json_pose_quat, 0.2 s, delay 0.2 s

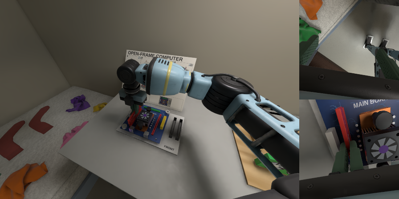R 562 -2 75, 0 0 -100, -53 -85 0, 6. L 358 460 102, -1 0 -100, 0 -100 0, 110. Base. Camera 220 -14 444, 74 -13 -66, -17 -99 0
{"right": {"position": [0.562, -0.002, 0.075], "rotation": [0.001, 0.961, -0.276, -0.001], "gripper": 0.006}, "left": {"position": [0.358, 0.460, 0.102], "rotation": [0.002, 1.000, 0.000, -0.004], "gripper": 0.110}, "base": [0.000, 0.000, 0.000]}

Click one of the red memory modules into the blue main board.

{"right": {"position": [0.562, -0.001, 0.071], "gripper": 0.000}}
